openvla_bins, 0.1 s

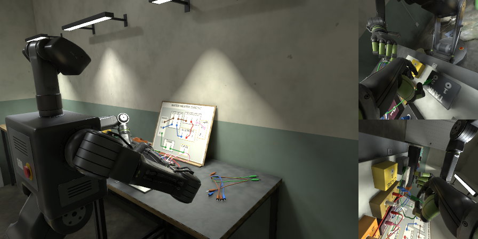R -191 179 1220, 32 24 92, -92 -15 36, 3, tips 17 32 106, 19 54 108, 7 45 63, -10 43 56, -22 41 51. L -295 216 1294, 3 98 21, -32 -19 93, 12, tips 17 -28 107, 18 -66 108, 7 -44 75, -10 -40 66, -22 -39 59. Base. Camera 564, -4 -98 -21

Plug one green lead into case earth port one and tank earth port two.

128 128 128 128 128 128 0 128 128 128 128 128 128 128 128 128 128 128 128 128 128 128 128 134 129 128 124 130 32 128 128 128 128 128 128 128 128 128 128 128 128 128 128 128 128 128 128
